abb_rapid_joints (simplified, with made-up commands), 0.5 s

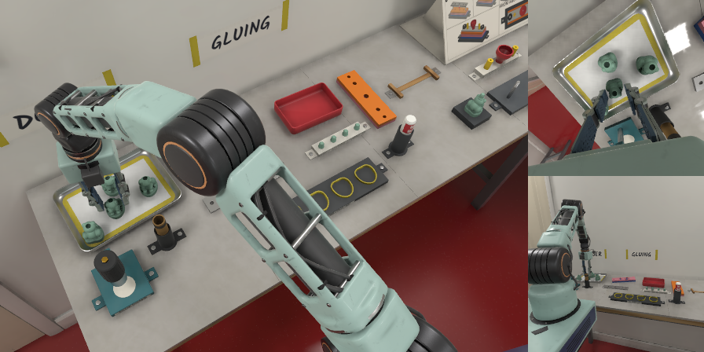R joints -17 52 7 71 -6 57 37, 607 219 60, 0 1 -100, -23 -97 -1, 40. Torso joints 330. Base. Camera 37 204 906, 45 -29 -84, -52 -85 1
MoveAbsJ [-16.5,52.0,7.0,70.9,-6.0,57.4,37.3], v10, fine, tool0;
g_MoveTo 40.1;
Set_torso [329.6];
Set_base [0.0,0.0,0.0];

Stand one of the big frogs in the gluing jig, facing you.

MoveAbsJ [-16.5,52.0,7.2,71.0,-6.1,57.4,36.8], v10, fine, tool0;
g_MoveTo 21.1;
